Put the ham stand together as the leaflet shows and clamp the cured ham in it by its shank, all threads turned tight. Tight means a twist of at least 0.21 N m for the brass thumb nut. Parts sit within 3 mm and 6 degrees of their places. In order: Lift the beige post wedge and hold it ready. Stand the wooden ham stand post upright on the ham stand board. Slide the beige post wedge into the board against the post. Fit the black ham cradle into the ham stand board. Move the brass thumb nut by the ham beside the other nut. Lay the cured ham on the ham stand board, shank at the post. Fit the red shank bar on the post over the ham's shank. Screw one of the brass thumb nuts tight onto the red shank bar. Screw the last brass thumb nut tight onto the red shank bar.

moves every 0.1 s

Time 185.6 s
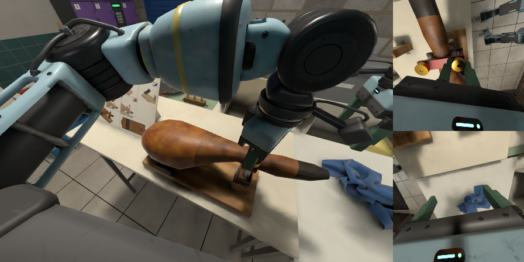C545 R603563313500600500541500591110e629540249 L532564290499600499419499442029e458519310 E514545

L500501500500555500500
L500501500500555500500
L500501500500554500500e502510502
L500501500500554500500
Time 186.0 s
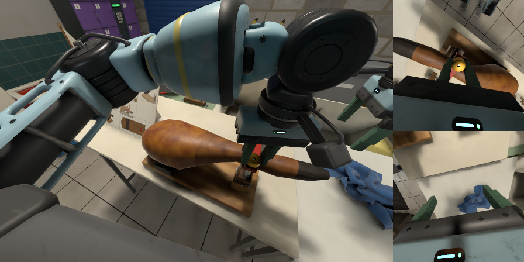C545 R603563313500600500541500591110e629540249 L532564290499600500400499510029e459524311 E514545

L500501499500554500500
L500501500500554500500e503508501
L500501500500554500500e499499500
L500501500500554500500e497496500
